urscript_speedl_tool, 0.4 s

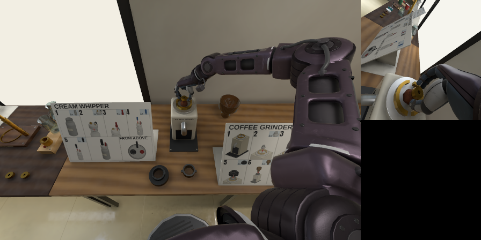R 16 441 480, 1 100 0, -88 1 47, 32, tips 13 17 104, 20 62 105, 6 62 105, -8 33 52, -18 34 48. Base. Head -22 51. Camera 703, 0 78 63, 100 0 0

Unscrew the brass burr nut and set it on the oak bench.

speedl(in_tool([0.002, -0.001, 0.000, 0.00, 0.02, 1.21]), a=5)
rq_move(153)
set_thumb([-0.003, 0.000, 0.000])
set_index([0.000, 0.000, 0.000])
set_middle([0.000, 0.000, 0.000])
set_ring([0.000, 0.000, 0.006])
set_little([0.001, -0.001, 0.002])
set_base([0.000, 0.000, 0.000])
set_head([0.00, 0.00])
